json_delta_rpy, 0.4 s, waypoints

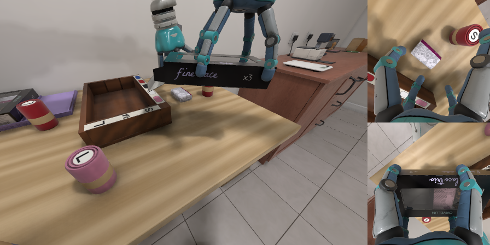R 414 -67 159, -2 5 -100, 71 71 3, 126, tips 0 -72 122, 72 0 123, 0 73 122, -73 0 122. L 575 41 89, 10 -18 -98, 49 -84 21, 106, tips 0 98 105, 63 0 123, 0 -22 123, -63 0 124. Base. Camera 164 3 216, 78 3 -62, 4 -100 0

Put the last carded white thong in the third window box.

{"right": {"position": {"x": -0.1, "y": 0.1, "z": 0.3}, "rotation": {"roll": 0.1, "pitch": 0.0, "yaw": 0.0}, "grip": 0.93, "thumb": {"thumb_x": -2.0, "thumb_y": 15.0, "thumb_z": 4.0}, "index": {"index_x": -19.1, "index_y": 1.0, "index_z": 5.0}, "middle": {"middle_x": -6.0, "middle_y": -25.9, "middle_z": 6.0}, "ring": {"ring_x": 18.0, "ring_y": 1.0, "ring_z": 5.0}}, "left": {"position": {"x": 0.2, "y": -1.7, "z": -18.6}, "rotation": {"roll": 0.0, "pitch": -0.1, "yaw": 0.3}, "thumb": {"thumb_x": 0.0, "thumb_y": 0.1, "thumb_z": -0.1}, "index": {"index_x": -0.1, "index_y": 0.0, "index_z": 0.1}, "middle": {"middle_x": 0.0, "middle_y": 0.4, "middle_z": -0.1}, "ring": {"ring_x": -0.3, "ring_y": 0.0, "ring_z": -0.1}}}
